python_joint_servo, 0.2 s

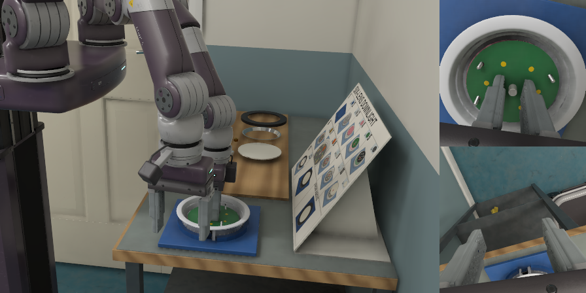R joints 36 34 36 81 0 28 -117, 397 -429 137, 1 0 -100, -99 15 0, 70. L joints -46 85 -10 63 0 41 47, 423 -193 42, 0 0 -100, 0 100 0, 22. Torso joints 807. Base. Camera 527 -1125 553, -9 93 -36, 99 11 4
right.servo_j([0.620, 0.595, 0.627, 1.418, 0.006, 0.496, -2.048])
right.gripper.move(0.070)
left.servo_j([-0.811, 1.492, -0.167, 1.097, -0.002, 0.718, 0.816])
left.gripper.move(0.022)
torso.move(0.807)
base.move(0.000, 0.000, 0.000)

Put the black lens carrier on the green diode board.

left.servo_j([-0.811, 1.481, -0.165, 1.109, -0.002, 0.716, 0.816])
